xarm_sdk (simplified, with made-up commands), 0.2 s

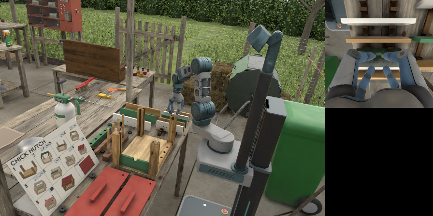R 435 -304 121, 0 0 -100, 71 -71 0, 40, tips 0 -30 157, 30 0 157, 0 30 157, -29 0 157. Base. Camera 51 1245 950, 26 -85 -45, -94 -33 8
arm.set_servo_cartesian([434.6, -304.0, 121.5, -179.8, -0.2, 45.0])
arm.set_gripper_position(214)
arm.move_thumb(0.0, -29.8, 157.3)
arm.move_index(29.7, 0.0, 157.4)
arm.move_middle(0.0, 29.7, 157.5)
arm.move_ring(-29.4, 0.0, 157.1)
base.move(0.0, 0.0, 0.0)

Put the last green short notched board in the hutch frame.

arm.set_servo_cartesian([433.9, -300.9, 90.4, -179.9, -0.2, 44.8])
arm.move_thumb(0.0, -30.6, 157.7)
arm.move_index(29.7, 0.0, 156.7)
arm.move_middle(0.0, 30.1, 157.4)
arm.move_ring(-29.9, 0.0, 156.7)
